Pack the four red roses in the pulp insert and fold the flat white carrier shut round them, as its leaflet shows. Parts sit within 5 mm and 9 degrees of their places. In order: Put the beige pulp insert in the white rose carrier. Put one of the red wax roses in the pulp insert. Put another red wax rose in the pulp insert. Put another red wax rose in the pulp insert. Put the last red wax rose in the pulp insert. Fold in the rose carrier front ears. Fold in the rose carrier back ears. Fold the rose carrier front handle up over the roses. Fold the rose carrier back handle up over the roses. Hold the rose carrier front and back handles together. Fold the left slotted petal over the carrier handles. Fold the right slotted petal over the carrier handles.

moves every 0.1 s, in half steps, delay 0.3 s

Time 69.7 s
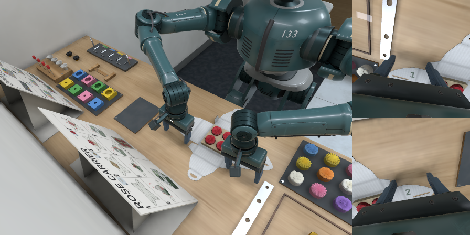C549 R484665368491599507421488561080e467593433 L535663327509599492422512561081e603591321

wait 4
R501498498 L504502501
R503498497500498500500 L508502501501498498500
R503500497 L508504501
R501504498500498500500 L504504499500498500500
R501506498 L502506501
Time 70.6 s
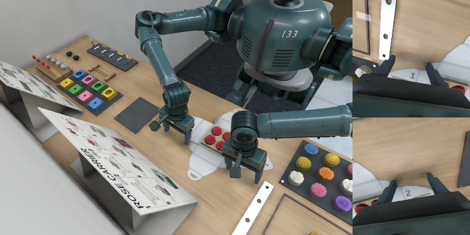C549 R484665368491599507421488561080e467594433 L535664327510599492422512561081e603592321

R500506500 L502506501
hold
hold
hold
R503500499 L499502502
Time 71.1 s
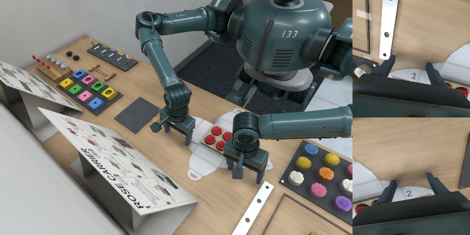C549 R485666367491599507420488559080e468594432 L537665327510599493421512560081e604592321

R503500497 L497502503
R506502496 L494502504
R506502496 L494502504
R506502496 L492502506
R506502496
L494502504
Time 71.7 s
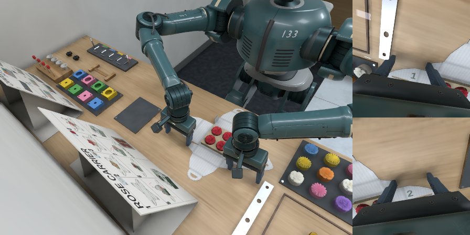C549 R485666367491599507420488559079e468594432 L536665327510599493421512560080e603592321

L495504502502500501500
R503502497500498500500
hold
hold
R503500497 L495500502
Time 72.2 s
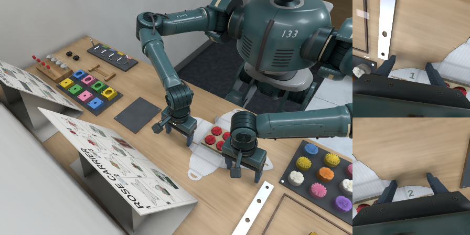C549 R486666366490599507420488559079e468594431 L536665328510599493421512560079e602592321

R503496497 L495496502
R506490496 L494490504
R508486496 L494486506
R508486494 L491486507
R511488493 L489488507
R512490491 L489488507
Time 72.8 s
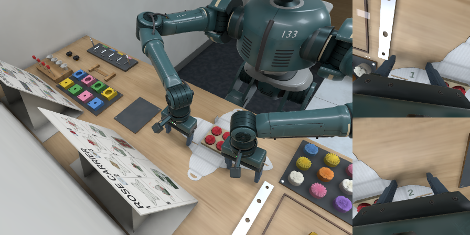C549 R486665366490599508420487559078e469594431 L535664328511599493421513560079e602592321

R512492491 L488490509
R509496493 L491494507
R505500498
R494502506 L506502496
R483502513 L515504488
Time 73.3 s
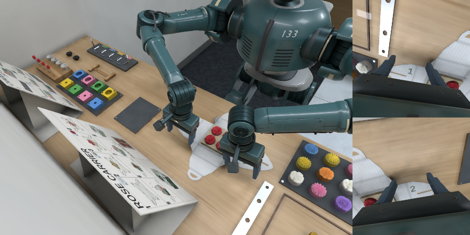C549 R488661365490599507420488559079e469592430 L534660329510599493421512560080e601590322

R481506512 L517508487
R487512508 L512512490
R494516504 L506516494
R497516501 L503514499e500500500
L500508500
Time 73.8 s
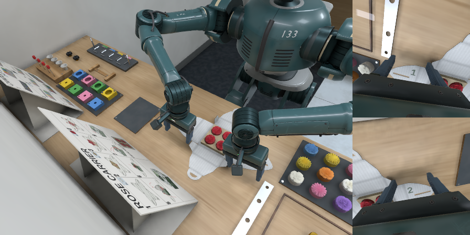C549 R485662367490599507420488559080e468592432 L536662327510599493421512560081e603591321

R500502500
hold
hold
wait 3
R503500499500502500500 L497502503
R505500498 L494502506
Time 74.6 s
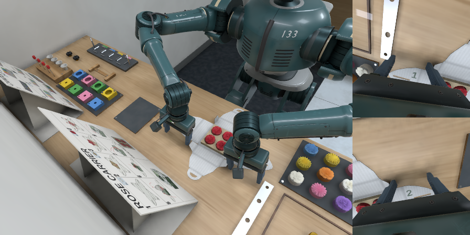C549 R485665367490599507420488559080e468594432 L537664327510599493421512560081e604591321

R508498496 L491498507
R510494495 L491494507497500501500
R510490495 L491492507
R511490493499500497500 L488490509501500503500
R512494491498500495500 L488492509505500504500
R512498491496500494500 L486494510506500506500
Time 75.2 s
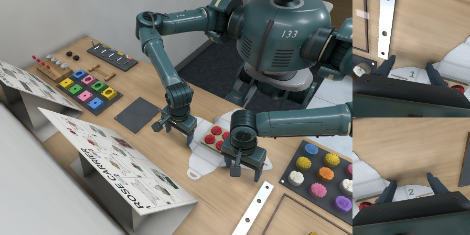C549 R486664366490599507421488560079e468594431 L535664328510599493421512560081e602591321

R512500490494500494500e499498502 L486500510506500508500
R512502490494500492500 L486504510506500508500
R515504488496500494500 L485506512
R515508488 L485508512
R514512490 L488510510
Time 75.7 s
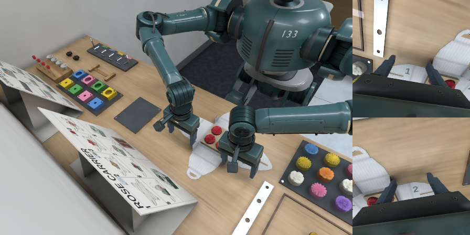C549 R489663364494600504420493560080e469593431 L532661331505600496420506560081e602591321

R512514491 L488514509
R506512494 L492514506
R503510497 L495510502
hold
R500498500 L500496500
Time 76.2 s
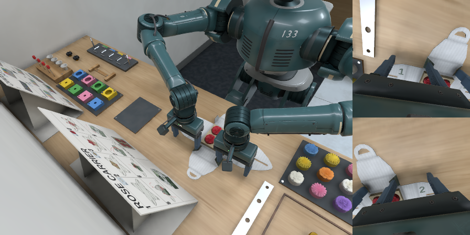C549 R493665361497600502420496560080e470595429 L528664333503600497420504560081e599593322

R500484500 L500484500
R502472501 L499474502
R502470501 L499472502
R500476500 L500476500
R500486500 L500486500
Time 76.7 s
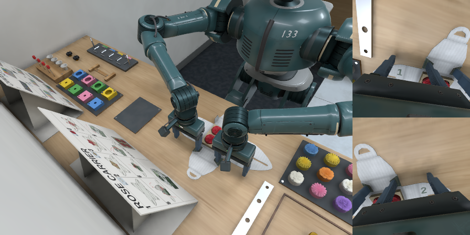C549 R493665361497600502420496560080e470595428 L527664334503600498420504560081e598593322

L500494500
hold
hold
hold
hold
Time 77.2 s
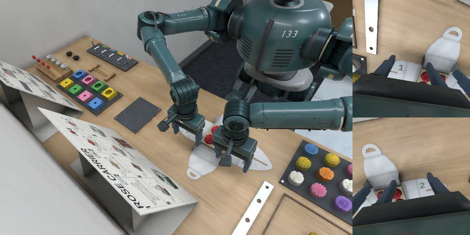C549 R494660361497600502420496560080e470592429 L527659334503600498420504560081e599591322

hold
R501500498500500500496 L512494490499500497500
R504500495498500499485 L526486482498500495497
R509502493499500497500 L536480477498494493500
R512502491499502497481 L541478481503482491500e524484498
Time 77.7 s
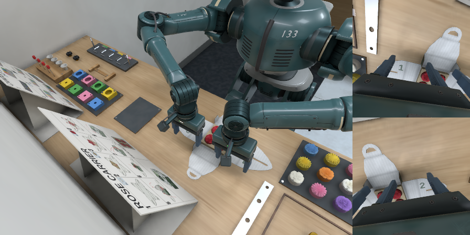C549 R494660361497600502420496560080e470592429 L527659334503600497420504560081e599590322

R514504490499502497500 L533484497515468493500
R515508488499500497478 L520494516525456496496
R515516488499500497500 L510500527529450497500
R515522488498500499478 L506502530530446498497
R512524491 L506500532532444501500
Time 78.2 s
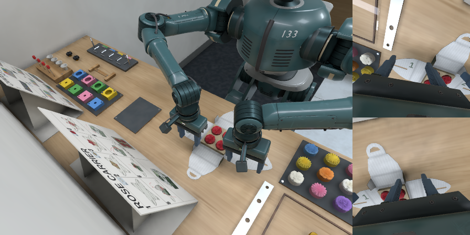C549 R496660359499600501421498561050e471593427 L536654330509600502414507550078e605588321

R508518494500500500484 L504500531533444501500e539516491
R503510497 L502502530531446503500
R501504498498500499489 L498504529528446506500
R500500500494500504500 L498508529526444509500
R502498501488500509500 L497510527525444513500
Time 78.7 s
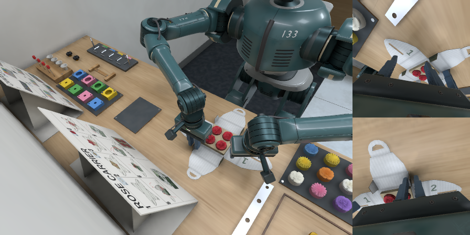C549 R499665356500600500421499561011e472596424 L538654338500594534400499501071e613593319

R501498503482500515500 L496508524522442514500
R501496503474502520500e494470521 L496508522523444513500e567514503
R501496504468502525500 L497512520521448512500e559512506
R501496504467500526500 L496514518519454511500e549514507
R501498504470500525500 L496522511514468509500
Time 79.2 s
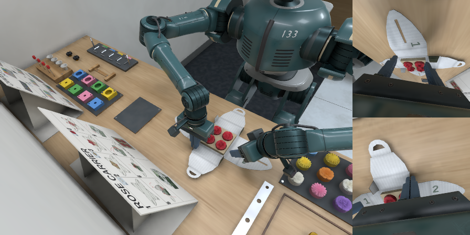C549 R500665356493599492421500561000e471594426 L537656345468582548414496449071e629599317

R503498503474500520500 L498528506507482505500
L499526504504492501500
R500502500500500500510 L500518500
R498504499511500493508 L501510498
R499504497517500489519
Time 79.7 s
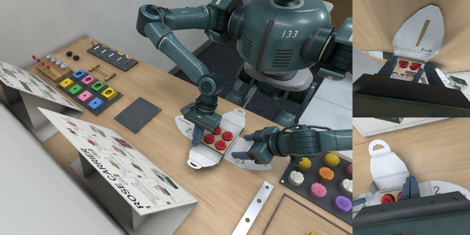C549 R500664357472589463421500561000e471588430 L536661349445571544438500422071e639603319

R499498497515500488500
R499490502512500490520
R502478511517500487500
R511470523521500484506
R526470541519498483500
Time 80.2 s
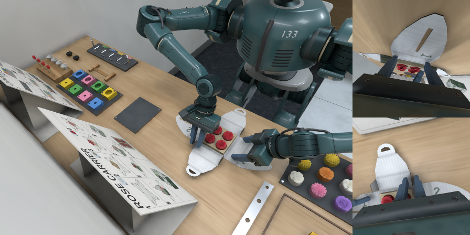C549 R500664357477593471421500561021e471588430 L536664349444571544439500421071e639604319

R540476559515498488500
R552484574511500493500
R559492578e500476519
R558498574503500499500
R552504563503500499500
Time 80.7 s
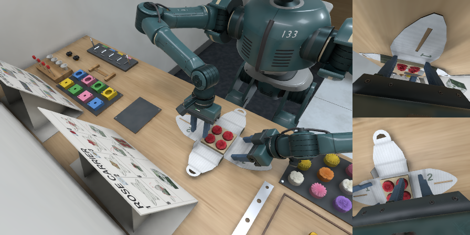C549 R506657366489598486420500561036e470586433 L536664349444571544439500421071e639604319

R536508541
R523510519
R513508507503500499500
hold
R500500500
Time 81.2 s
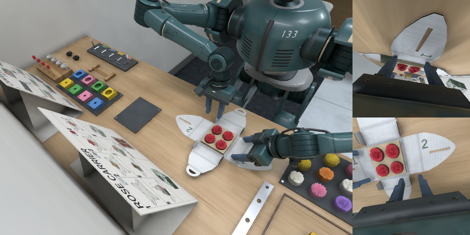C549 R519657383491599488421500561036e470582436 L536664349444571544439500421071e639604319

hold
hold
L500506500
L500512500
L500514500
L500516500
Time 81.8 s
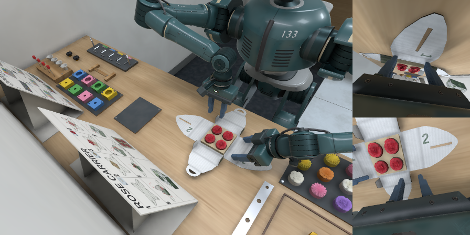C549 R521658384491599489421500561036e470582435 L536664349444571544439500421071e639604319

L500520500
hold
hold
R503510499500502500500
R504518499500502500491 L500522500
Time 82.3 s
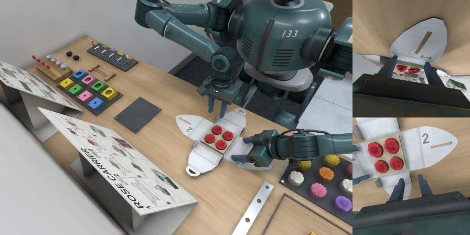C549 R521658384491599489421500561036e470582435 L536665349444570544439500421071e639605319

R503528499500502500500
R503532497500504500481
R503528497 L503522503
R501518498500500500489
R498508499501500498500
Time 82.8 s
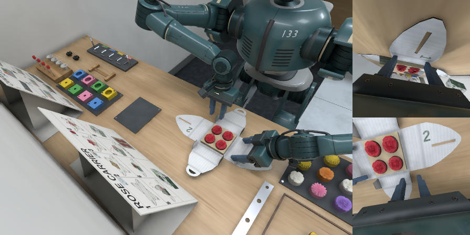C549 R522661384491599489421500562027e470584433 L536665349443570544439499421071e639605319

R498502499503500497493
R499498497510500491500
R497496497518500485500
R497496497526500480500
R495496496532500475500e499522491
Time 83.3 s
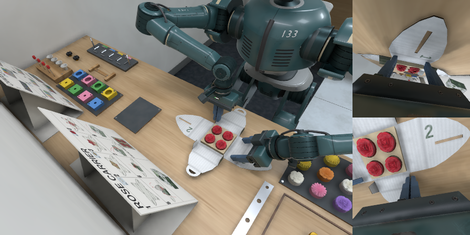C549 R523666384492599490422500563001e470587432 L536665349443569544439499421071e639606319

R496494494535500472500
R496494494533500474500
R498496495524500479500
R497498497512500490510
R499500497497500503506
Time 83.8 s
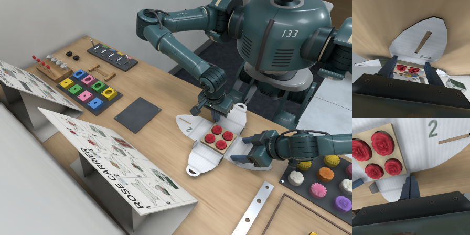C549 R522664384513598516422500563000e469592431 L536665349443569544439499421071e639605319

R500502500487500512513
R500502500485500512500
R500496500488500509533
R504484499485500512500
R515472501483500513530
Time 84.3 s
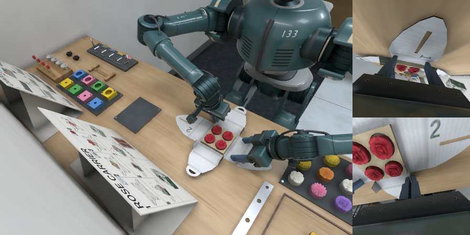C549 R522664383519595525422500563004e469595429 L536665349443569544439499421071e639605319

R536468511485500512500e516456497
R560472522490500509518
R579480528497500503500
R587488531503500499500
R567494526505500498500
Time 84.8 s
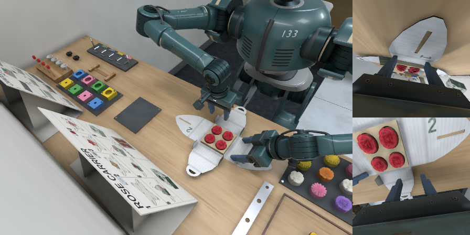C549 R526659384508599509422500562053e470587431 L536665349443569544439499421071e639605319

R545496518503500497500
R523498508
R506500500501500498503
hold
hold
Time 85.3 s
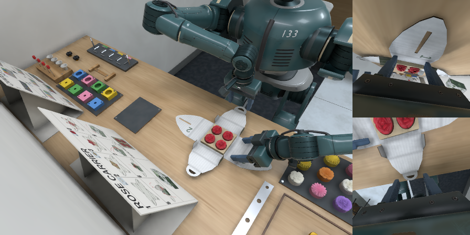C549 R544655392507599509422499562062e478582423 L536665349443569544439499421071e639605319

hold
hold
hold
R500512500
R500526500
R502540501e503508491
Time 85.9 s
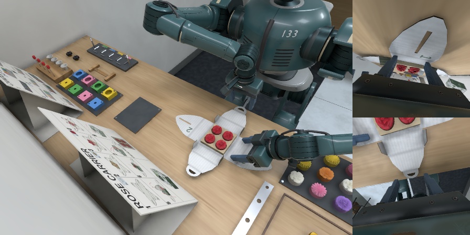C549 R545655392507599510422500562065e478582422 L536665349443569544439499421071e639605319

R504546501e505514487
R502536501499500502500
R500522500
R500510500
R500504500
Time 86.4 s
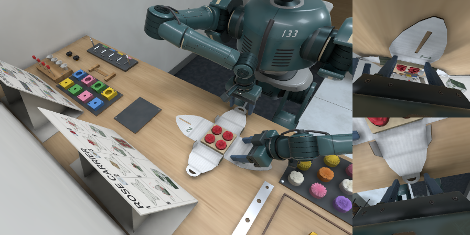C549 R546664392507599510422500562065e479585420 L536665349443569544439499421071e639605319

hold
R501500498501500498478
hold
hold
R498502499
hold
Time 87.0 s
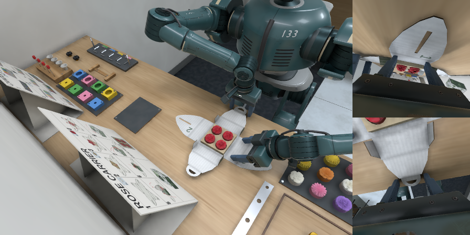C549 R546666393507599509422500562063e479587419 L536665349443569544439499421071e639605319

hold
R499500497500500500495
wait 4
R496484494512500490500
R493468491527500478500
R488458485534500472500
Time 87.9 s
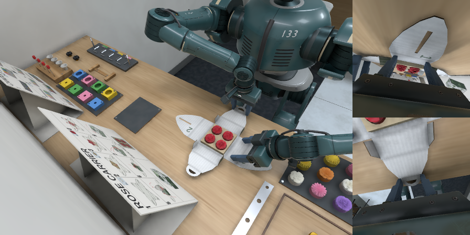C549 R546666393507599510422500562046e479587419 L536665349443569544439499421071e639605319

R483452477534500472500
R477450470527500478500
R472452465521500484500
R468460459512500490500
R466470454506502494500e510494491
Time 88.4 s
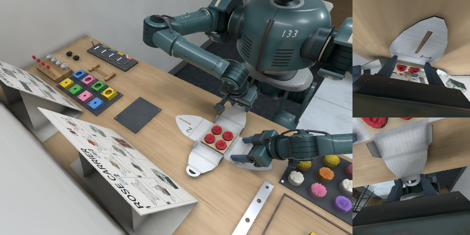C549 R544656391526591533422500562046e475594421 L536665349443570544439499421071e639605319

R464478451e513490488
R461484448
R459498447495500502500
R459510447492500504500
R461522448492500504500
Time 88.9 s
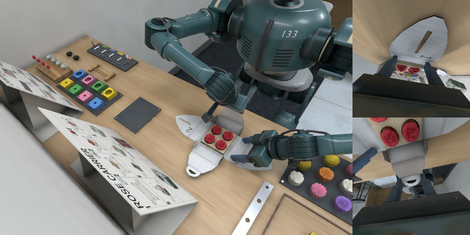C549 R536646380534584543422499562046e477594419 L536665349443570544439499421071e639606319

R466528452494502504500
R477526464495502502500
R485520478
R495512490501500498500
R506510502506500496500
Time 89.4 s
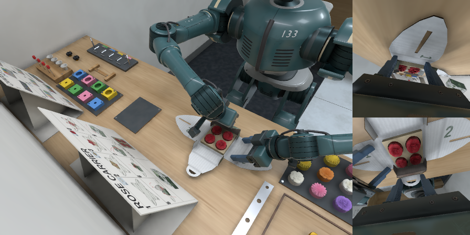C549 R525649367531587539422499562046e481596414 L536665349443570544439499421071e639606319

R519520518518500485500
R529532532528500476500e503540491
R526534528527500478500
R519528518519500483500
R510516508
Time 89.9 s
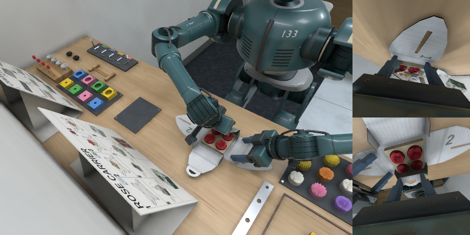C549 R524652366534583544422499562046e482600412 L536665349443570544439499421071e639606319

R506502502501500498500
R507480505494500504500
R508460507488500509500
R511454510489500507500
R513462511
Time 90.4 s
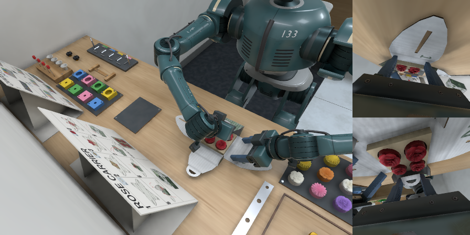C549 R528657371543571555422499563046e483607411 L536665349443569544439499421071e639606319

R508478507
hold
R501500498500500500500
hold
R501500498500500500510
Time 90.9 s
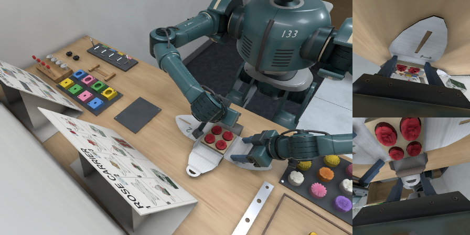C549 R530648373540577550422499563046e480600414 L536665349443569544439499421071e639606319

hold
R501500498498500499510
R499500497
R496496494500500500505
R490488488500500500500
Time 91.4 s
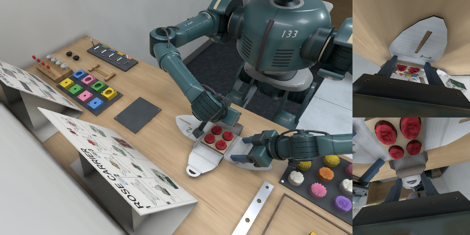C549 R531648373540577550422499563055e480600414 L536665349443569544439499421071e639606319

R482480479497500503500
R470480464488500510500
R462486450476500519500
R457498442464500530500e507458505
R451506436456500535503e502454511
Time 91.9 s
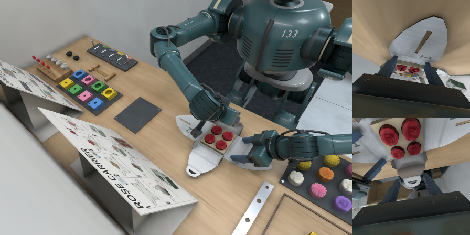C549 R529645371539578549422500563061e481598414 L536665349443569544439499421071e639606319

R447512434453500536500
R446514432455500537500
R445522429461502531500
R443530427470502523500
R443538429479500516500
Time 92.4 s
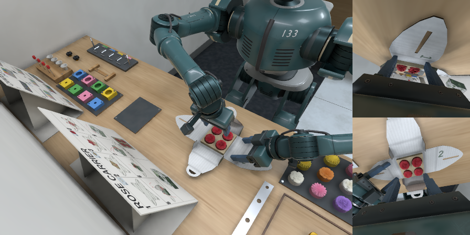C549 R516644355515597519422500562061e482589415 L536665349443569544439499421071e639605319

R448542432485500512500
R459536449491500507500
R474526467494500504500
R487512483
R498506495
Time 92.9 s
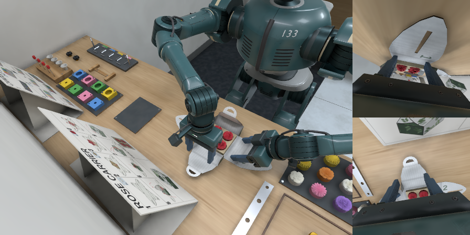C549 R501652337494600494422500563064e485591412 L536665349443569544439499421071e639605319

hold
hold
hold
hold
hold
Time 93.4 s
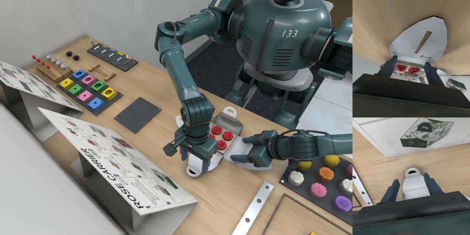C549 R498655332492599491422500562064e486594410 L536665349443569544439499421071e639605319

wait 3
R499502497
hold
hold
R496514499
R494528498
R491540497
R489544494499500502500
R493536495
R497524497
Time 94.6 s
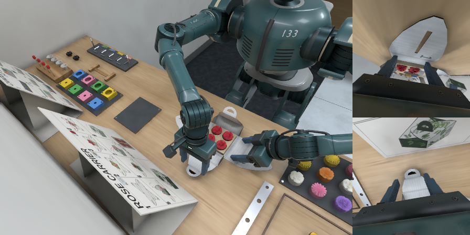C549 R497658332492599491422500562064e486595410 L536665349443569544439499421071e639605319

hold
R499504497
R499502497498500499478
hold
hold
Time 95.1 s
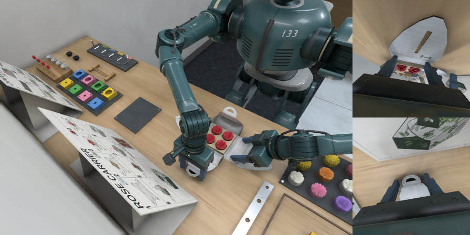C549 R496665332492599491422499562064e486599409 L536665349443569544439499421071e639605319

hold
hold
hold
R498500499502500501496
hold
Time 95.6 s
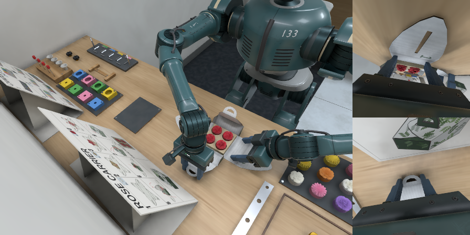C549 R496665331492599490422500562046e485599409 L536665349443569544439499421071e639605319

hold
R498502499
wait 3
R501486503488500510500
R504470506473500522500e477446534
R508456513466500528500e480432539
R514452520469500527500
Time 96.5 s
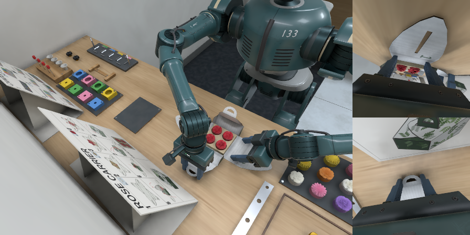C549 R496665331491599489422500562046e486599409 L536665349443569544439499421071e639605319

R522452527476498521500
R526456533481498517500
R531466539490498509500
R535474544496500505500
R536482547
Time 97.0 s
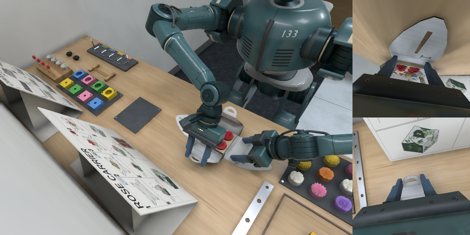C549 R499652336469586461422500562046e481583419 L536665349443569544439499421071e639605319

R536488547503500499500
R538498550506500496500
R537510551508498494500
R536522549508498494500
R531528545508500496500
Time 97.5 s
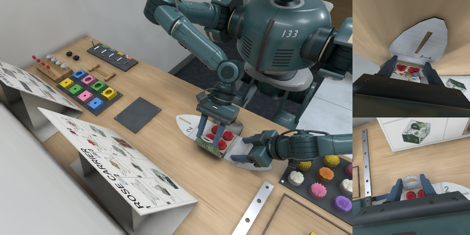C549 R510645349466584458422500562046e481575424 L536665349443569544439499421071e639605319

R522526533
R510520520
R500512506
R489512496498500506500
R476522479483502517500
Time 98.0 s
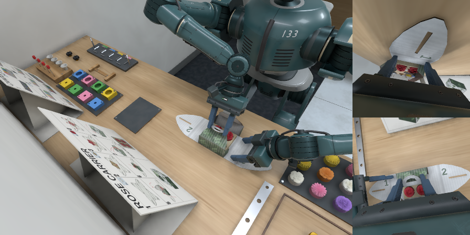C549 R518650359470587461421501562046e481575424 L536665349443569544439499421071e639605319

R467534467472502526500
R470536470473502522500
R479530482483502513500
R488518492 L504522501
R491504497e504496499
